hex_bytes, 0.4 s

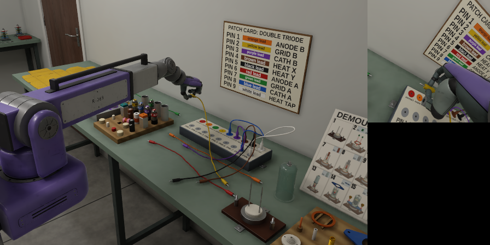R 44 532 1361, 15 97 19, 82 -23 53, 0, tips 17 37 104, 19 58 104, 7 33 70, -8 28 65, -17 31 56. Base. Camera 708, 0 43 90, 100 -1 0

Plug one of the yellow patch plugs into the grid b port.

63D97473E5914B14C2FEF800800800800800800800800800800800800800800800800800800
